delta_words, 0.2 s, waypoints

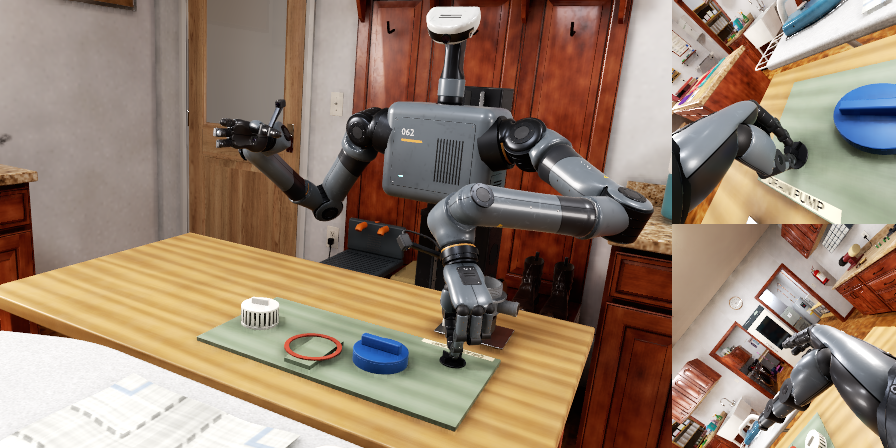R -181 118 1262, 33 -5 -94, -94 -8 -33, 96, tips 17 -13 122, 29 106 123, 6 107 125, -18 107 121. L 225 417 880, 0 100 -1, -23 1 97, 3, tips 17 -31 124, 24 -58 125, 6 -44 75, -13 -40 67. Base. Camera 455, 1 24 97, 100 -6 0

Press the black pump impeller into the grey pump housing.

L up 3 close 3t500497499i499505498m500500499r500500499 B500500500
